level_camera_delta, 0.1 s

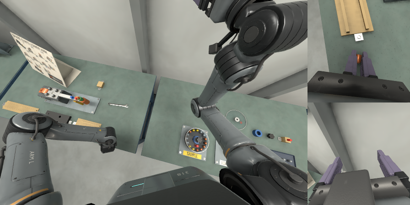R 154 157 369, -21 14 97, 98 0 21, 94. L -360 804 14, -47 82 32, 57 1 82, 15. Base. Camera 826, 0 95 31, 100 0 0

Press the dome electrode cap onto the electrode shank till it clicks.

L499490501500499498485
